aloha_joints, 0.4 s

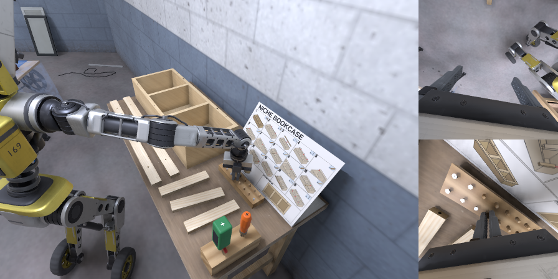R joints 93 96 -127 44 116 -67 -57, 168 -753 47, 0 0 -100, 0 -100 0, 6. L joints 138 73 -121 124 110 -96 -7, 330 300 272, 0 0 -100, -82 -57 0, 110. Torso joints 360. Base. Camera -468 -744 810, 74 12 -66, 17 -99 1
[2.416, 1.277, -2.107, 2.169, 1.912, -1.673, -0.117, 1.00, 1.615, 1.669, -2.211, 0.770, 2.021, -1.171, -0.991, 0.06, 0.360, 0.000, 0.000, 0.000]

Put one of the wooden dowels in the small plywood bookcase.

[2.416, 1.277, -2.107, 2.170, 1.912, -1.673, -0.117, 1.00, 1.620, 1.692, -2.156, 0.794, 1.961, -1.195, -0.971, 0.00, 0.360, 0.000, 0.000, 0.000]
